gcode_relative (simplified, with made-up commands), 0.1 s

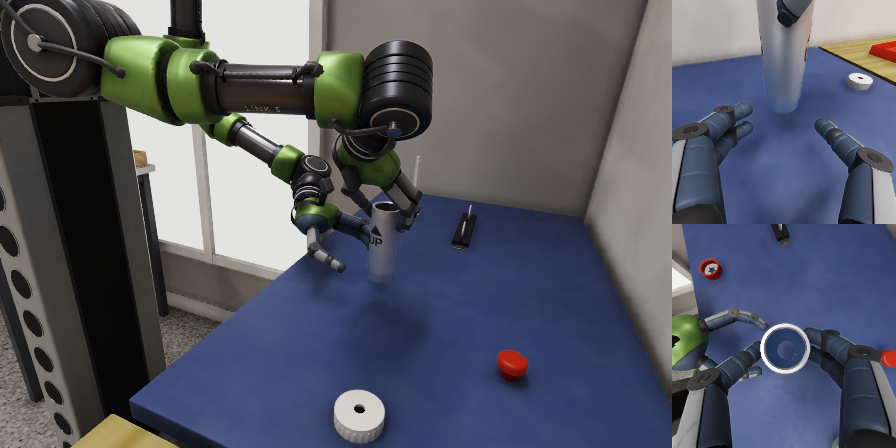R 543 94 167, 11 57 -82, 98 -19 0, 40, tips 0 -28 145, 12 28 146, -12 30 146. L 490 117 73, 88 -32 -35, -37 -93 -9, 68, tips 0 43 145, 12 -42 147, -12 -42 147. Base. Camera 715 -444 366, -40 84 -37, 90 44 4

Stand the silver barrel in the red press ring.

T1 G91 G1 X0.0 Y0.0 Z0.0 A0.0 B0.0 C0.0 S25.0
T2 G91 G1 X0.0 Y0.0 Z0.0 A0.0 B0.0 C0.0 S68.6
